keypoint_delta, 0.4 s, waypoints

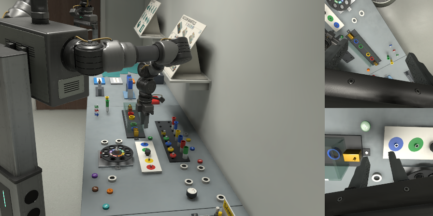R -42 701 1443, 0 100 0, 43 0 -90, 36. L -333 305 1472, 0 100 0, -80 0 61, 110. Base. Camera 808, 3 39 92, 100 -7 0

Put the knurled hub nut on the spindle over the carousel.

R501500499 L501500499 B500500530
